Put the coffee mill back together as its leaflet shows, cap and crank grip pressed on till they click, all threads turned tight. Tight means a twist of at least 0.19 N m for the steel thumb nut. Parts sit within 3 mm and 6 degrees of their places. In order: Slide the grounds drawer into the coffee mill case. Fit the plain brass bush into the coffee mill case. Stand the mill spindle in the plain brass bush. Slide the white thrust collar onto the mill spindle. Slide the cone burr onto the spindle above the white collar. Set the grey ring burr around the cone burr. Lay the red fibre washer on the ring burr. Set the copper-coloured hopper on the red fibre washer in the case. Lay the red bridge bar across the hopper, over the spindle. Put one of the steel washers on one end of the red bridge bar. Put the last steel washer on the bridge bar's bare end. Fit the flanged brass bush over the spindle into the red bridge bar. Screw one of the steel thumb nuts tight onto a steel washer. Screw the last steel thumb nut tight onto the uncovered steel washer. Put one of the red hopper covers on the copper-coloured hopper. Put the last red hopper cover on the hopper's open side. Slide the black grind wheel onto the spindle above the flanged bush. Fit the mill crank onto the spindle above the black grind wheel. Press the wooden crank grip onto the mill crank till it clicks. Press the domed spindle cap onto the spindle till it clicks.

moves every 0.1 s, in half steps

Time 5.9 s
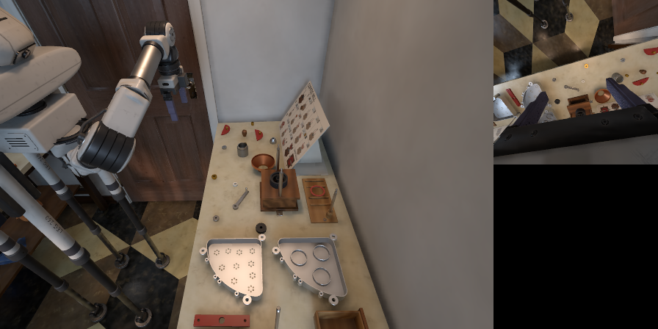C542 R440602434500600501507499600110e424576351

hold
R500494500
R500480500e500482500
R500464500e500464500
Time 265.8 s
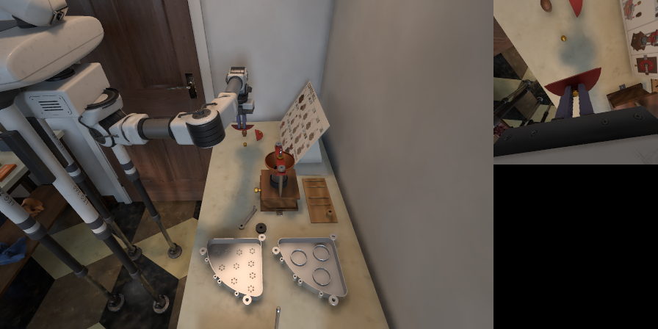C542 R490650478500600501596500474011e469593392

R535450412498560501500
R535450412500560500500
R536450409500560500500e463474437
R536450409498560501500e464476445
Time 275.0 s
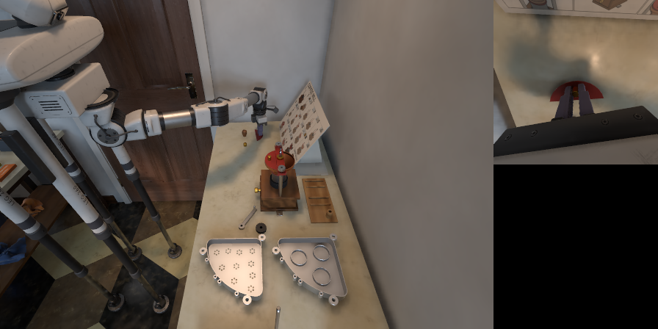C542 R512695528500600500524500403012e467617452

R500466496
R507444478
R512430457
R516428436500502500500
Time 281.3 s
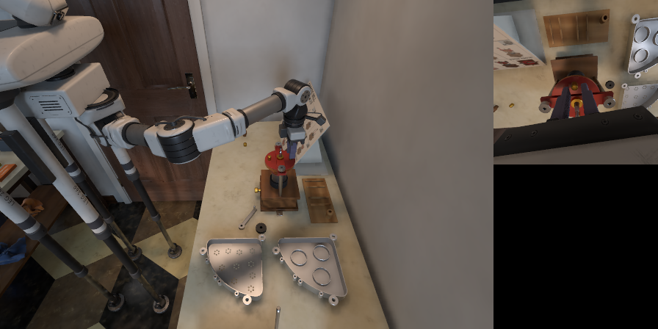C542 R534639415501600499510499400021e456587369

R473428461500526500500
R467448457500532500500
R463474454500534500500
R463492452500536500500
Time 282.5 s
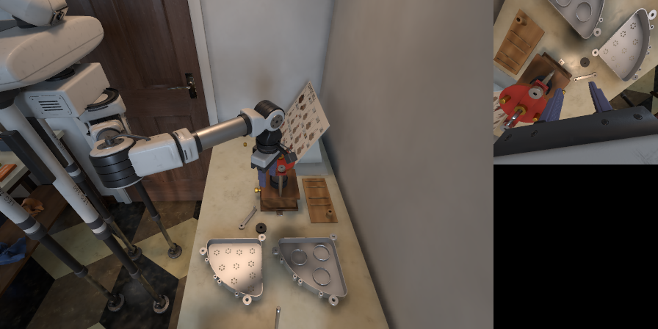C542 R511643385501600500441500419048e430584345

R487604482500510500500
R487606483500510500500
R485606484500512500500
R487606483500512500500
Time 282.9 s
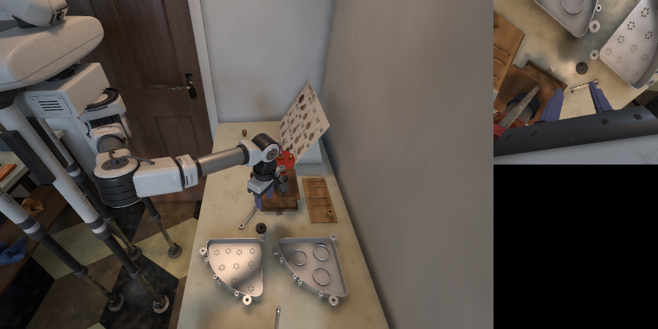C542 R508666381500600500434500425048e428594342

R487602483500512500500
R487594483500512500500e495554493
R491572488500508500500
R495546493500504500500
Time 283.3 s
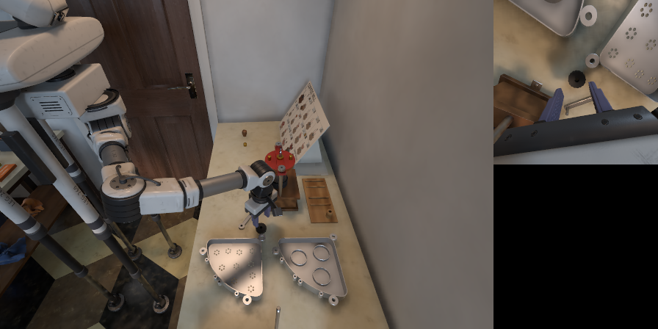C542 R506686377500600500428500430048e427605340

R496522495
R499506498499502498500
hold
R500498500500500500500
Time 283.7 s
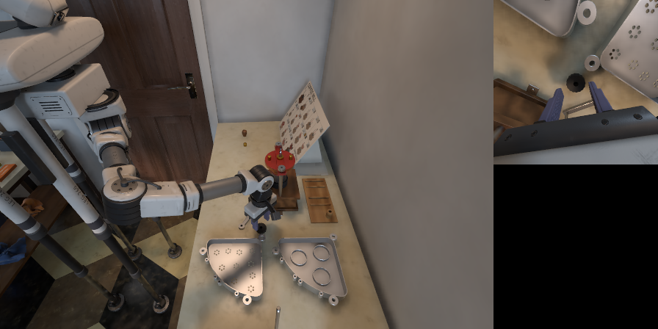C542 R505689377501600500427500431048e426606340

R500500500
R500508500
R500518500
R500528500
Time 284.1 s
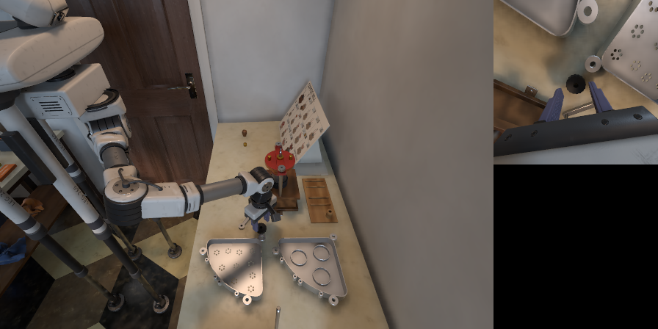C542 R505691377500600500428500431048e427607340

R500532500
R500528500501498502500
R500520500
R500512500500500500500
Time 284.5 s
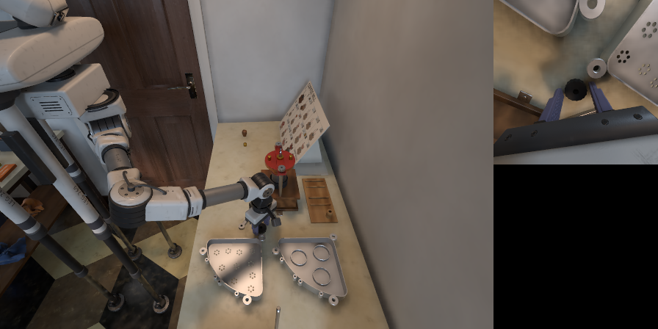C542 R505697377499600500428500430048e428610341

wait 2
R500500500500500500460
R500500500500500500460
R500500500500500500460
hold
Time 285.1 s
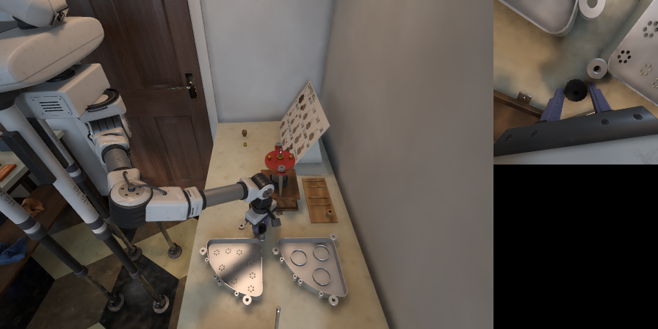C542 R505697377500600500428500431040e428611341

R500500500500500500460
R500500500500500500490
R500500500500500500490
R500500500500500500490
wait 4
R500484500
R500464500
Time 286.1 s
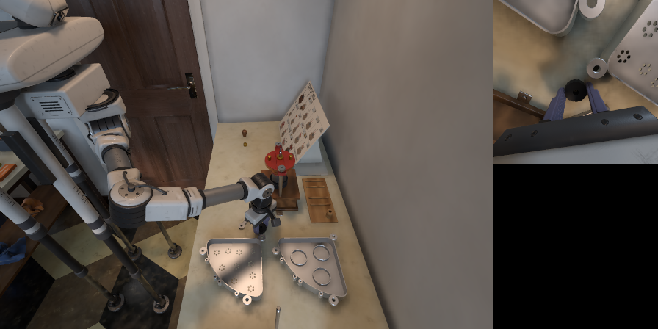C542 R505696377500600500428500431038e428610341

R502438506
R504416511
R506402517
R508400521
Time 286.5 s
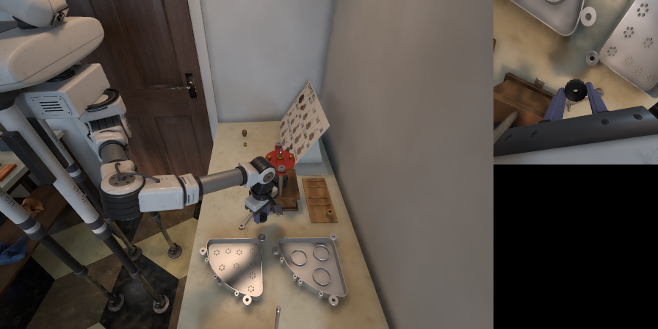C542 R506679379500600500428500431038e427601340

R509400524
R511398524
R511398524
R508400522
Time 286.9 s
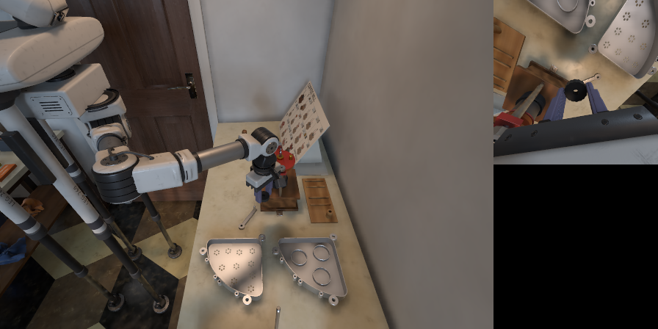C542 R508657384500600500428500431038e429589343

R508400522e511456517
R511402528e514460520
R518414542
R524428557
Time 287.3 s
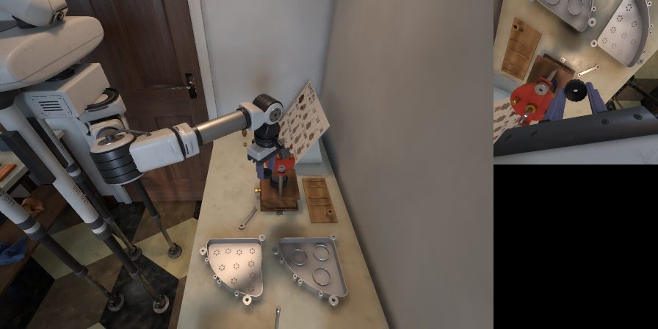C542 R511636391500600500428500431038e432580348

R530444574
R533462588
R535482592
R535496587
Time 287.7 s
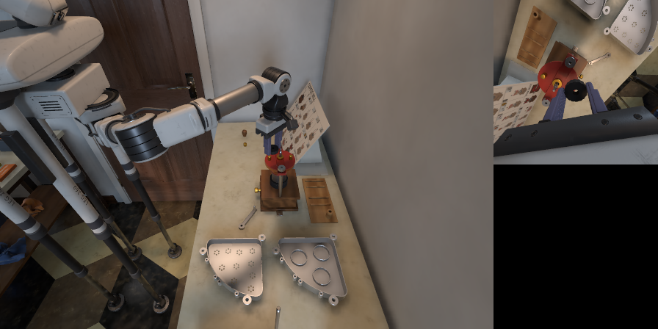C542 R518627409499600500428500431038e443575359

R527504565
R516506541
R507504519
hold
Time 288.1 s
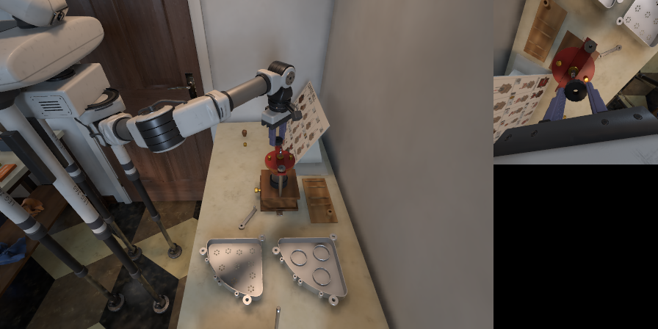C542 R522628419500600500428500431038e449576366

hold
hold
R501502497
R505506496501500497500
R506508493500502496500
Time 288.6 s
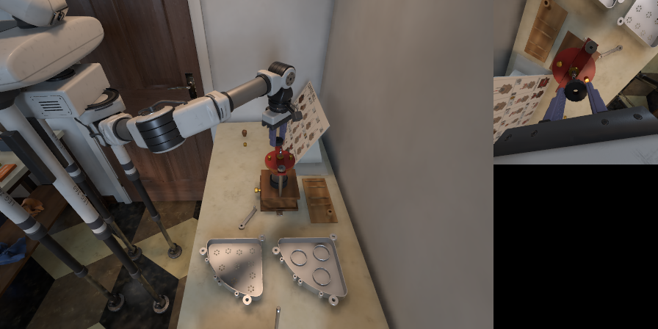C542 R522629419501600501428501431038e449576365

R504508494502502495500
R505508496502500495500
R507508495502500495500
R506508493502500495500
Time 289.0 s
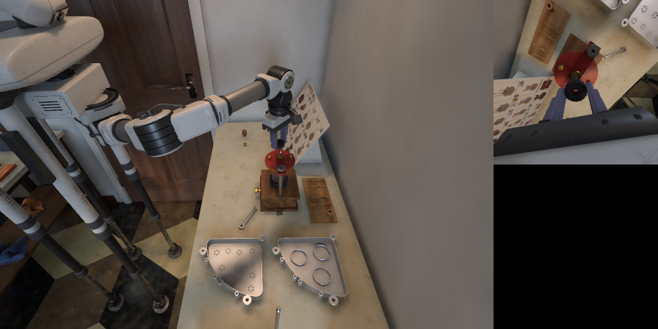C542 R524631418504600502428505431038e448577363

R506506493502500495500
R506506493502500495500
R506506493502500495500
R503510497
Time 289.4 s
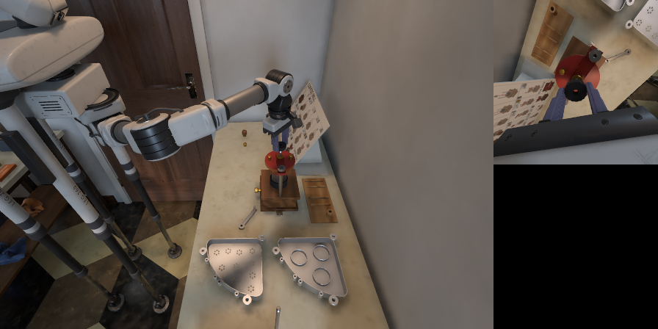C542 R525632416508600504428509431038e447578361

R500510500
R500512500
R500512500
R500512500
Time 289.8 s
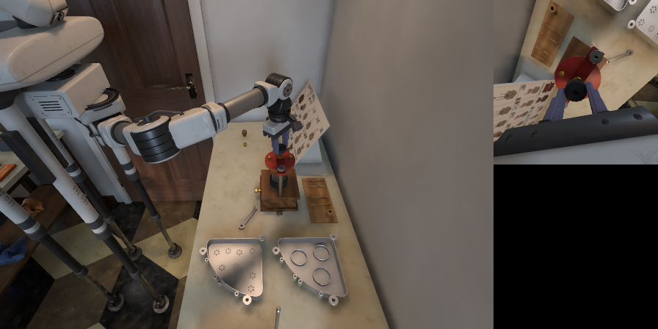C542 R525634416509600504428509431038e447580361

R500510500
R500510500
R497512499
R497512499
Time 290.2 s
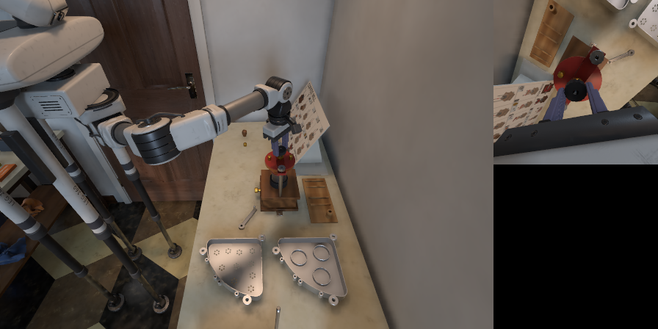C542 R525637416508600504428509431038e447581360

R497510499
R499510498
R500510500
R500510500497500508500
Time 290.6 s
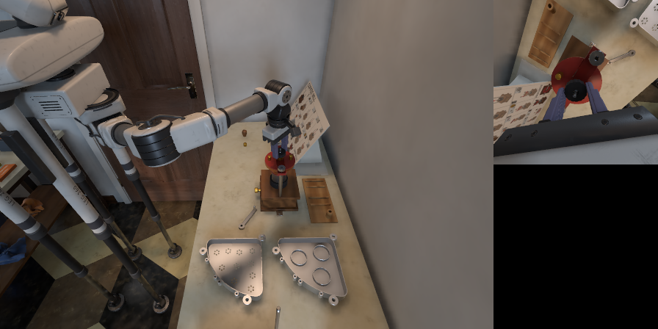C542 R525639416509600504428509431038e447582360

R503510501492500514500
R503510501492500514500
R501510502497500508500
R498508501499500503500
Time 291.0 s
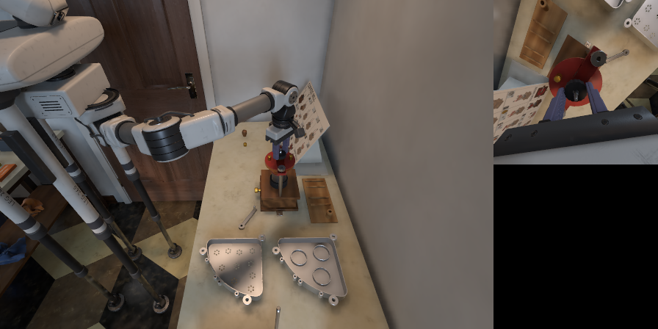C542 R525641416500600500427500431038e451582364

hold
hold
hold
R500502500501500502510
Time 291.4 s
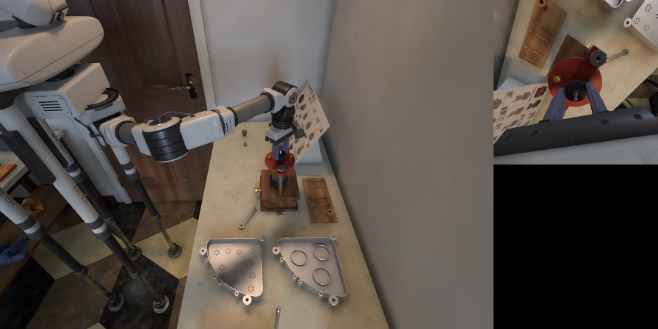C542 R525642416500600500427500431038e451582364

R500500500
hold
hold
hold
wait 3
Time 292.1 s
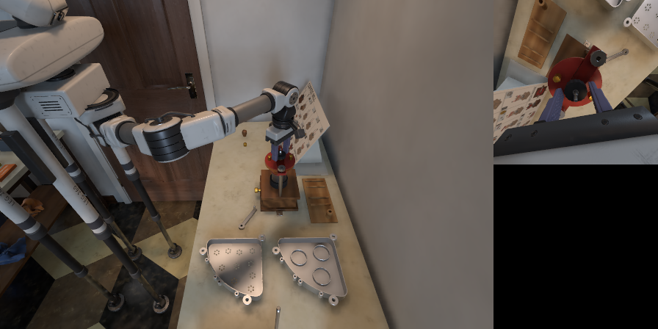C542 R525642416499600500427499431048e451582364

R500486500
R499468498500498500481
R496446495500492500500
R489434489500484500500
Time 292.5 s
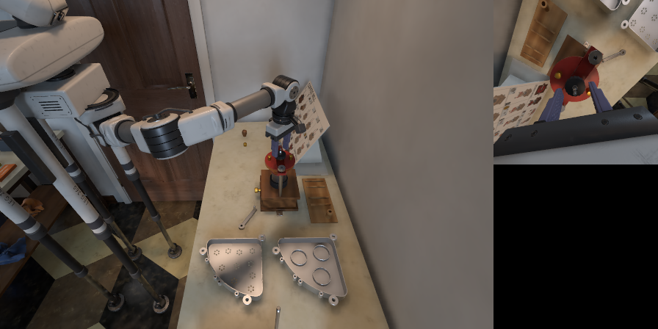C542 R524635416499600500429499429048e450579365

R476448477500464500500
R466474468500446500500
R463494465500438500500
R461508464500436500500
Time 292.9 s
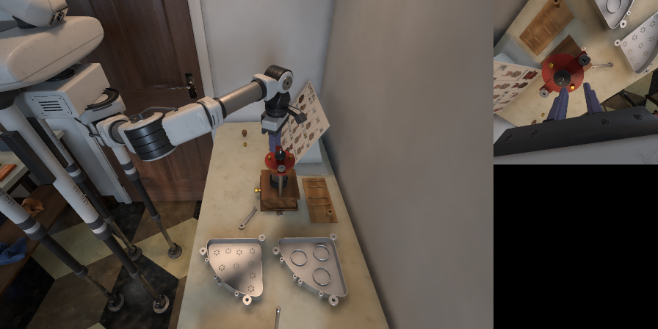C542 R518628410500600499458499409029e444577359

R458528462500436500500
R457548461501436502500e465544451
R460564462501436502500e466548455
R461572464500438500500e463546458
